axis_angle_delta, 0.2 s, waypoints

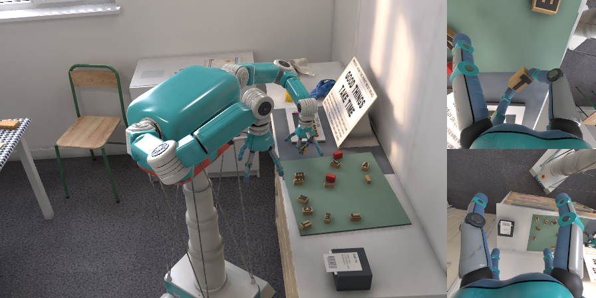R 447 -183 439, -1 0 -100, 0 100 0, 126, tips 0 -73 123, 72 0 123, 0 72 123, -72 0 123. L 291 397 82, -5 -2 -100, -5 -100 3, 35, tips 0 24 123, 90 0 114, 0 -24 123, -90 0 113. Base. Camera 1056 -1094 1288, -51 63 -58, 81 59 -8

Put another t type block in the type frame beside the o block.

right position: 0.0 0.0 0.0
left position: -1.1 3.7 0.1; rotation: -0.08 0.00 1.00 22.6; gripper: 2.0; thumb: 0.0 -0.3 -0.1; index: -0.1 0.0 0.0; middle: 0.0 0.4 -0.1; ring: 0.0 0.0 0.0
